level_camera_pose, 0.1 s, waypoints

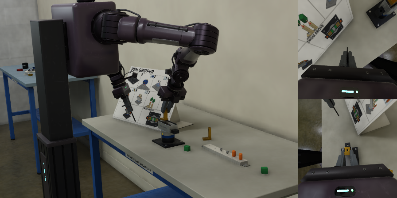R 51 475 1878, -30 85 42, 88 8 46, 15. L -115 511 2061, 33 94 -8, -22 -1 -98, 5. Base. Camera 621, -1 22 98, 100 5 0
R513619720470585542588508546015 L471628765533594492478499402005 B500500500

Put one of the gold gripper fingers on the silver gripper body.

R513620719470585542588508546000 L471628765533594492478499402000
